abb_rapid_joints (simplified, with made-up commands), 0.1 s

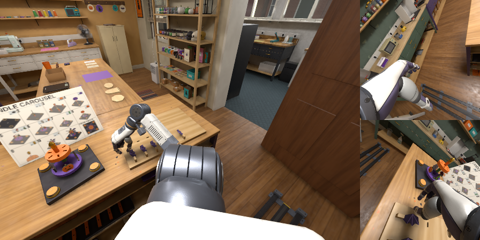R joints -2 34 42 105 66 -98 -49, 404 -491 96, 5 2 -100, 84 55 5, 9, tips 15 30 124, 15 65 125, 6 44 75, -10 40 66, -21 39 59. L joints 58 55 -31 112 58 -96 35, 554 312 302, 0 0 -100, -100 0 0, 96, tips 15 12 123, 21 -106 124, 4 -106 125, -13 -107 122, -28 -104 102. Torso joints 765. Base. Head -81 37. Camera 63 -86 630, 13 -78 -61, -99 -16 0
T_ROB_R: MoveAbsJ [-2.3,33.5,41.6,104.6,65.6,-98.2,-48.8], v10, fine, tool0;
T_ROB_R: g_MoveTo 9.4;
T_ROB_R: Set_thumb [14.8,29.8,124.5];
T_ROB_R: Set_index [15.5,64.5,125.5];
T_ROB_R: Set_middle [6.3,43.8,74.6];
T_ROB_R: Set_ring [-9.5,40.4,66.2];
T_ROB_R: Set_little [-21.0,38.6,59.3];
T_ROB_L: MoveAbsJ [58.1,55.4,-31.1,111.6,58.2,-96.4,35.5], v10, fine, tool0;
T_ROB_L: g_MoveTo 96.0;
T_ROB_L: Set_thumb [15.1,12.0,123.1];
T_ROB_L: Set_index [21.1,-105.6,124.2];
T_ROB_L: Set_middle [4.0,-106.2,125.3];
T_ROB_L: Set_ring [-12.6,-106.9,121.5];
T_ROB_L: Set_little [-28.2,-104.4,102.2];
Set_torso [764.7];
Set_base [0.0,0.0,0.0];
Set_head [-80.7,37.3];

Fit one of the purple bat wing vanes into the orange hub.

T_ROB_R: MoveAbsJ [-9.2,34.6,44.2,104.0,71.6,-97.6,-54.9], v300, fine, tool0;
T_ROB_R: g_MoveTo 9.6;
T_ROB_R: Set_thumb [15.1,29.4,124.7];
T_ROB_R: Set_index [15.3,64.9,125.5];
T_ROB_R: Set_ring [-9.6,40.6,66.2];
T_ROB_R: Set_little [-20.4,38.6,58.6];
T_ROB_L: MoveAbsJ [58.0,55.4,-31.2,111.6,58.0,-96.3,35.5], v10, fine, tool0;
Set_torso [765.9];
Set_base [-0.1,-0.1,0.0];
Set_head [-80.6,37.3];
